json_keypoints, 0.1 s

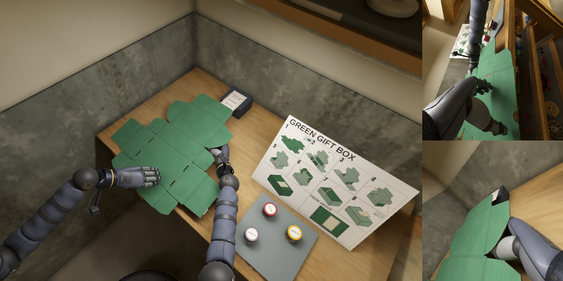R 735 -4 906, 27 92 -27, 95 -30 -9, 0, tips 15 42 124, 21 51 126, 4 50 124, -12 51 122, -28 52 110. L 491 150 887, 51 3 -86, -31 94 -15, 88, tips 15 4 125, 21 -98 125, 4 -99 125, -12 -99 122, -28 -99 105. Base. Camera 242 -206 1714, 53 20 -83, 40 -92 3
{"right": {"points": [702.6, -115.2, 938.7, 725.6, -1.4, 906.7, 744.5, -7.4, 904.9], "thumb": [14.6, 41.5, 124.0], "index": [21.2, 51.5, 125.8], "middle": [3.9, 49.8, 124.3], "ring": [-12.5, 51.2, 121.9], "little": [-27.6, 52.5, 109.5]}, "left": {"points": [430.2, 146.3, 990.8, 474.2, 200.4, 879.2, 507.8, 99.1, 895.6], "thumb": [15.2, 4.4, 124.7], "index": [20.9, -98.4, 125.5], "middle": [3.8, -98.7, 125.4], "ring": [-12.4, -99.2, 121.5], "little": [-28.1, -98.9, 105.2]}, "base": [0.0, 0.0, 0.000]}

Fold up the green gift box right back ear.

{"right": {"points": [701.1, -114.9, 939.2, 722.3, -0.7, 907.5, 741.4, -6.5, 905.9], "thumb": [14.9, 45.0, 123.0], "index": [21.2, 48.0, 124.6], "middle": [3.9, 49.3, 123.9], "ring": [-12.5, 51.1, 121.9], "little": [-27.6, 52.4, 109.5]}, "left": {"points": [439.8, 137.6, 976.2, 520.2, 182.7, 882.3, 522.1, 75.4, 894.5], "thumb": [15.3, 4.5, 124.7], "middle": [3.8, -98.3, 125.4], "ring": [-12.5, -99.5, 121.6], "little": [-28.1, -99.2, 105.6]}, "base": [0.0, 0.0, 0.001]}
